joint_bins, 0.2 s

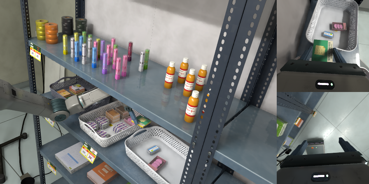R joints 48 0 68 0 -116 0, 725 -239 35, 0 0 -100, 0 -100 0, 110. L joints 47 30 67 53 -91 133, 768 437 123, 47 -42 -77, -67 -75 0, 69. Torso joints 828. Camera 621 -659 908, 9 86 -49, 99 -4 11

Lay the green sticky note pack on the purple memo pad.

128 128 128 128 128 128 255 116 148 135 150 122 115 154 128
